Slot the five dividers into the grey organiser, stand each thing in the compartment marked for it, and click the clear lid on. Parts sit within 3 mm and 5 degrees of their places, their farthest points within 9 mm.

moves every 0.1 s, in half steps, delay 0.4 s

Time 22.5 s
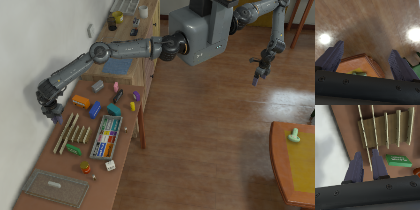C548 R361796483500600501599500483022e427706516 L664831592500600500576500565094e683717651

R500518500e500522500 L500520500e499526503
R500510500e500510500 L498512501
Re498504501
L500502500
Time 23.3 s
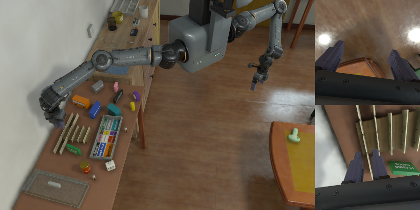C548 R361805483500600500599500483022e427718516 L664841592500600500576500565094e682730652

R495530508
R497542506
R498548504498500501500
R498550501
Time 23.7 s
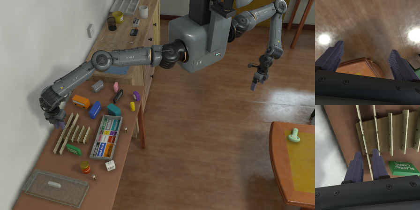C548 R361806483500600501599500483022e427718516 L664841592500600500576500565094e682730651

R500538500
R499524498500500500478
R497514499
R500508500
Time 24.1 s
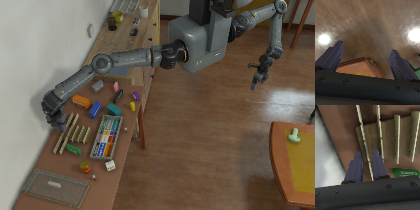C548 R360816484500600500599500484022e427723516 L664841592500600500576500565094e682730651

hold
hold
hold
hold
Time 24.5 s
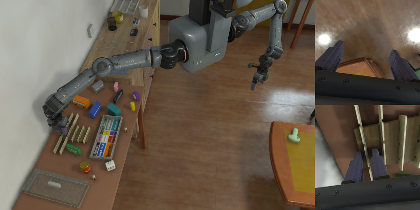C548 R360821484500600500599500484022e427727515 L664841592500600500576500565094e682730651

hold
hold
hold
R500496500
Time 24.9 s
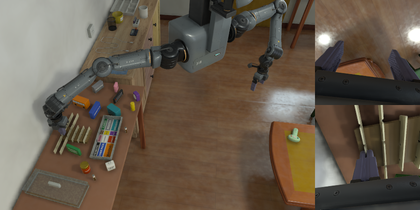C548 R360821484500600500599500484001e427727515 L664841592500600500576500565094e682730651

R500486500
R500466500
R503444501
R520430498500500496500
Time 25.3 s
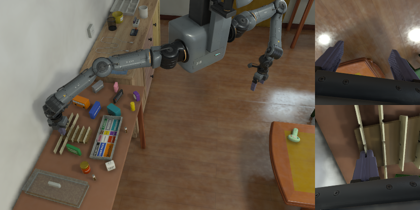C548 R360821484500600500599500484001e427727515 L664841592500600500576500565094e682730651

R544428495499500491500
R581454487497498483500
R611484483496498477500e499460557
R627498483496498474500e501462553
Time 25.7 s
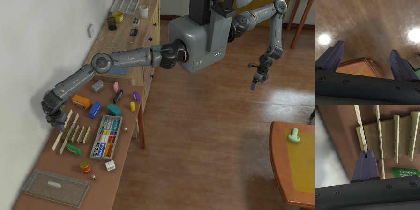C548 R361811484500600500599500483001e427722516 L664841592500600500576500565094e682730651

R630500484497498472500e501476546
R629500482497498472500e498496540
R629500482495498473500e500498535
R627502483495498473500e501498532
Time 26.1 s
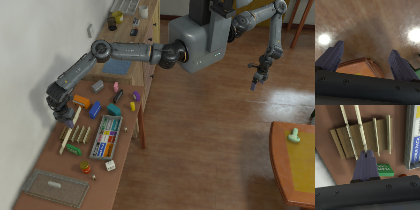C548 R380803481513599498598487485001e426712527 L664841592500600500576500565094e682730651

R621506484498498473500
R585526487499498482500
R545546494
R518544499498500497500
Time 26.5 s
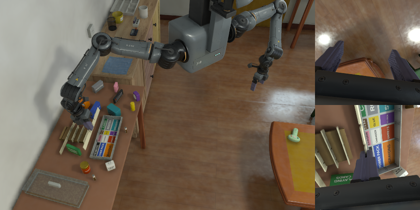C548 R408803477532595495594468487001e426708536 L664841592500600500576500565094e682730651

R506530499
R500514500
L500500500
hold
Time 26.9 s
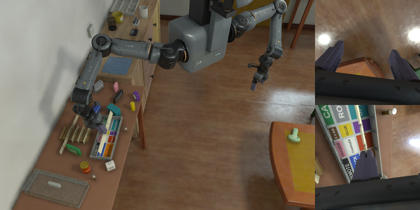C548 R423809475541591495590458489001e426712540 L664841592500600500576500565094e682730651

R500500500
hold
hold
hold
R497506502
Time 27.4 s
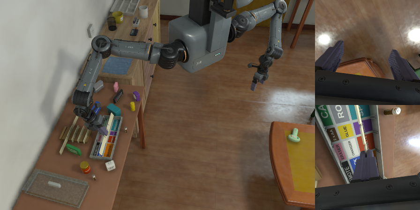C548 R423812475542591494590458489001e425714539 L664841592500600500576500565094e682730652

R495512503
R495514503
R495512503
R495512503
R498512501
R500512500
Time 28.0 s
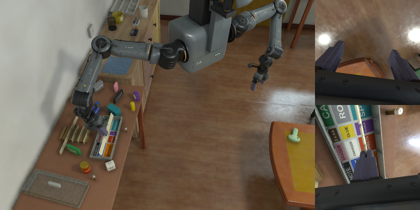C548 R423813475542591494590458489001e425715539 L664841592500600500576500565094e682730652

R500516500
R500520500
R500520500
R498518501
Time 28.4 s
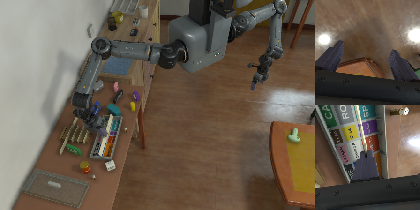C548 R422815476542591494590458489001e425716539 L664841592500600500576500565094e682730652

R496518500502500503500
R493516500
R493516500
R493516500501500513500
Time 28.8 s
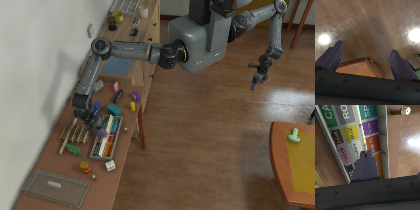C548 R422817476543590494589457489001e425717538 L664841592500600500576500565094e682730652

R493518500503500524500
R496518500505500532500
R497518499506500538500
R500518500506500541500
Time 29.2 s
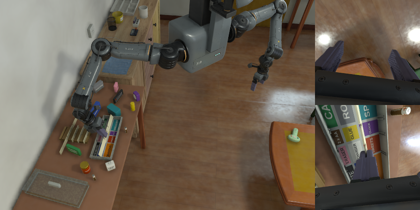C548 R422817476544590494589456489001e425717537 L665841592500600500576500565094e682730652

R500518500506500541500
R502516499504500535500
R502512499505500527500
R502510499502500515500
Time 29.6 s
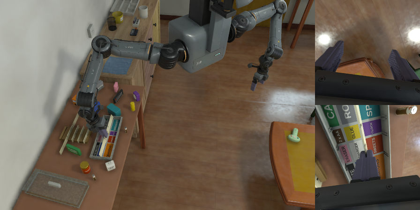C548 R422817475527596496595473488001e425714541 L664841592500600500576500565094e682730652

hold
R500508500501500502500
hold
hold
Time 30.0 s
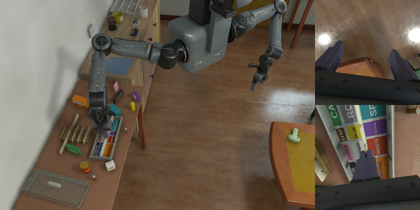C548 R423818475503600500599497487001e426712540 L664841592500600500576500565094e682730652

R500514500
R500520500
R502524499
R502524499
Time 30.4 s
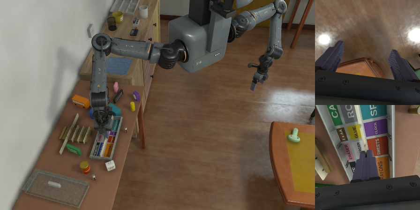C548 R423818475500600500599500487001e426712539 L664841592500600500576500565094e682730652

R502522499
R500520500
hold
hold
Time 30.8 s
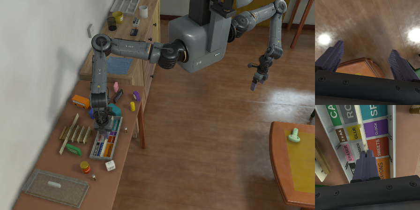C548 R423820475500600500599500487001e426712539 L664841592500600500576500565094e682730652

R502512499
hold
R501500502500500500500
hold
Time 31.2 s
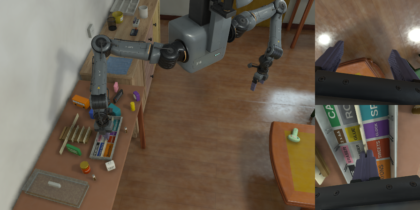C548 R423822475500600500599500487001e425713538 L664841592500600500576500565094e682730652

R500500500
hold
hold
hold
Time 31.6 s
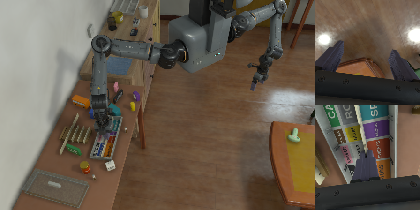C548 R423822475500600500599500487001e425713538 L664841592500600500576500565094e682730652

hold
hold
R500500500500500500512
hold
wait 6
